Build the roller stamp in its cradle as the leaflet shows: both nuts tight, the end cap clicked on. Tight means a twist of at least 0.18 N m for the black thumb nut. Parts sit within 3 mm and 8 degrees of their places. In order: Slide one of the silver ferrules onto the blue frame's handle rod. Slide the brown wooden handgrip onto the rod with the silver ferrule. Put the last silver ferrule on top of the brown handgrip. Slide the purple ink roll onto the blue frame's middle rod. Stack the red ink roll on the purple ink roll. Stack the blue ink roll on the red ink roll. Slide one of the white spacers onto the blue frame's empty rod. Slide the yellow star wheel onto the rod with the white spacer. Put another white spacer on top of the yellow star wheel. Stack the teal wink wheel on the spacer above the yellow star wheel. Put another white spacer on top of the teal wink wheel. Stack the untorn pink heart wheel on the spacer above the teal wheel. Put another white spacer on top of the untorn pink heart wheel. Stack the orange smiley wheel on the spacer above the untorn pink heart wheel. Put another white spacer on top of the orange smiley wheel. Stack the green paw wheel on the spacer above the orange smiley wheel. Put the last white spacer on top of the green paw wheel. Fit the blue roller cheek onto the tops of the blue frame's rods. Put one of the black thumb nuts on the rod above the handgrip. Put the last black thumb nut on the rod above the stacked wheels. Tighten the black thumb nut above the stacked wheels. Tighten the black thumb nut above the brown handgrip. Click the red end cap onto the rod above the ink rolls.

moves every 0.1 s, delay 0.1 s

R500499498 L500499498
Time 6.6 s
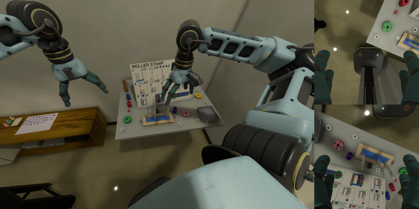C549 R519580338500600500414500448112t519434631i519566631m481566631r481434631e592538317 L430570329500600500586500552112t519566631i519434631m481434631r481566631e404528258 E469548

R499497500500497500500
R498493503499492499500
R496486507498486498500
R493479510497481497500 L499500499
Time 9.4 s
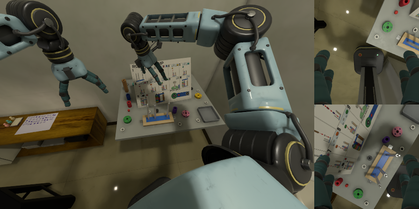C549 R493580372528593523565499424112t519434631i519566631m481566631r481434631e549523330 L430570329500600500586500552112t519566631i519434631m481434631r481566631e405528258 E469548

R488549505506479496500
R490538503505483497500
R493524501504488498500
hold
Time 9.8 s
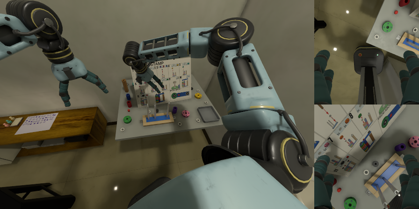C549 R489596375526590535581499442112t519434631i519566631m481566631r481434631e546529333 L430570329500600500586500552112t519566631i519434631m481434631r481566631e405528258 E469548

hold
R500500499
hold
hold
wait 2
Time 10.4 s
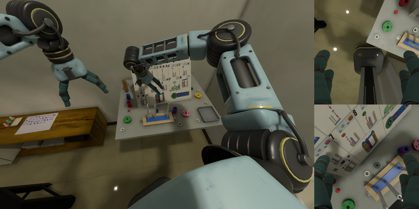C549 R488598375525589537583500445112t519434631i519566631m481566631r481434631e546530333 L430570329500600500586500552112t519566631i519434631m481434631r481566631e405528258 E469548

R500498498
hold
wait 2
B500501499
B503504492
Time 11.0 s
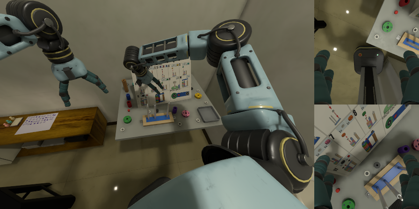C549 R488598375525589537583500445112t519434631i519566631m481566631r481434631e546530333 L430570329500600500586500552112t519566631i519434631m481434631r481566631e405528258 E469548

R500499498 B509511480
B516518465
B521525453
B526530442
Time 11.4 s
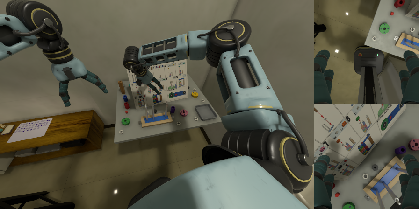C549 R487598375525589537583500445112t519434631i519566631m481566631r481434631e544530334 L430570329500600500586500552112t519566631i519434631m481434631r481566631e405528256 E469548

B530534434
L501499498 B533537427
B535539424
B535539423
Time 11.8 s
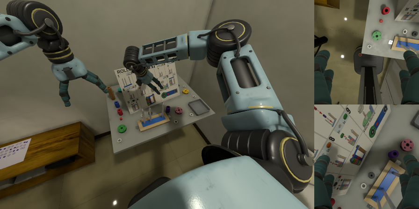C549 R488598375525589537583500445112t519434631i519566631m481566631r481434631e545530334 L430570329500600500586500552112t519566631i519434631m481434631r481566631e406528255 E469548

B534538426
B531535431
B528531438
B523526448
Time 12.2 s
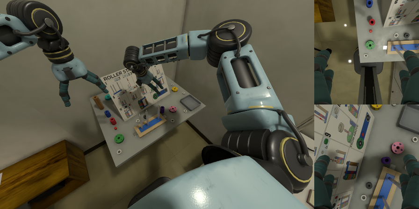C549 R488598375525589537583500445112t519434631i519566631m481566631r481434631e546530334 L430570329500600500586500552112t519566631i519434631m481434631r481566631e407528255 E469548

B518521460
B511514473
B505507487
B502503492
